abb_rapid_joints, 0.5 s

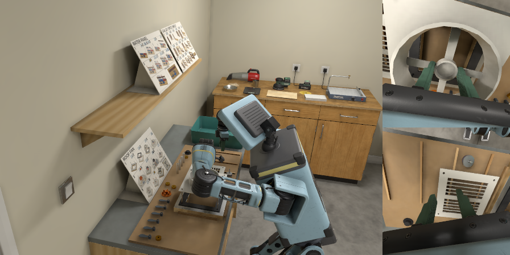R joints 115 81 -68 128 104 -106 32, 356 -372 179, 0 2 -100, -29 96 1, 40. L joints 127 9 -88 99 100 -93 85, 421 -30 153, 1 1 -100, 9 100 1, 45. Torso joints 410. Base. Camera 264 1439 1141, 14 -90 -42, -99 -16 2
T_ROB_R: MoveAbsJ [115.4,81.2,-67.8,128.2,103.9,-105.8,32.5], vmax, fine, tool0;
T_ROB_R: g_MoveTo 40.4;
T_ROB_L: MoveAbsJ [126.8,9.0,-87.8,98.7,100.5,-92.7,84.9], vmax, fine, tool0;
T_ROB_L: g_MoveTo 44.6;
Set_torso [410.1];
Set_base [0.0,0.0,0.0];

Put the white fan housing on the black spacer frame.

T_ROB_R: MoveAbsJ [115.5,81.2,-67.6,128.2,104.1,-106.0,32.5], vmax, fine, tool0;
T_ROB_L: MoveAbsJ [122.5,9.3,-92.9,100.7,95.2,-87.6,86.1], vmax, fine, tool0;
T_ROB_L: g_MoveTo 34.7;
Set_torso [409.2];
Set_base [0.0,-0.2,0.0];
